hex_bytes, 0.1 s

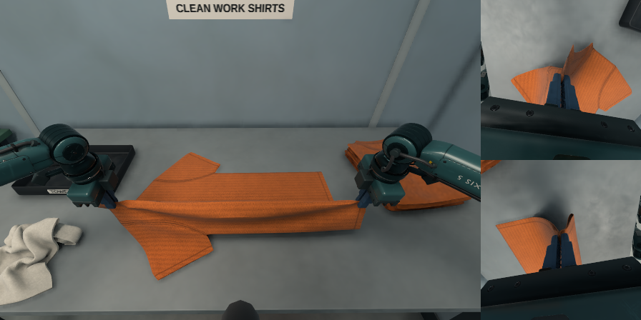R 307 463 388, 0 99 16, 1 16 -99, 4. L -325 464 386, 0 99 16, -1 -16 99, 4. Base. Head 0 40. Camera 1431, 0 64 77, 100 0 0

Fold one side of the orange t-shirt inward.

800800800800800800F44800800800800800800FEB800800800800800
